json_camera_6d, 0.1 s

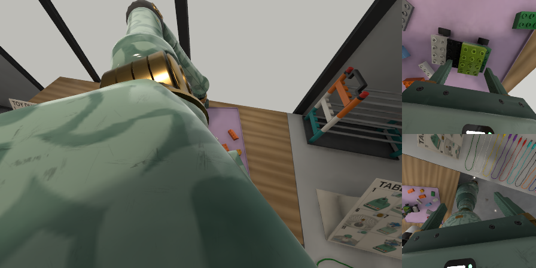R 373 173 81, 0 57 82, 29 78 -55, 110. L -9 -92 805, -1 57 82, 0 -82 57, 75. Base. Head 73 55. Camera 687, 0 -57 -82
{"right": {"position": [0.373, 0.173, 0.081], "rotation": [0.957, -0.236, 0.170, 0.290, 0.784, -0.548], "gripper": 0.110}, "left": {"position": [-0.009, -0.092, 0.805], "rotation": [-1.000, -0.007, -0.007, 0.002, -0.824, 0.567], "gripper": 0.075}, "base": [0.000, 0.000, 0.000], "head": [1.277, 0.962]}

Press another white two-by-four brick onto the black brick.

{"right": {"position": [0.373, 0.173, 0.081], "rotation": [0.957, -0.236, 0.169, 0.290, 0.784, -0.548], "gripper": 0.110}, "left": {"position": [-0.012, -0.101, 0.788], "rotation": [-1.000, -0.011, -0.004, 0.006, -0.824, 0.567], "gripper": 0.075}, "base": [0.000, 0.000, 0.000], "head": [1.276, 0.962]}
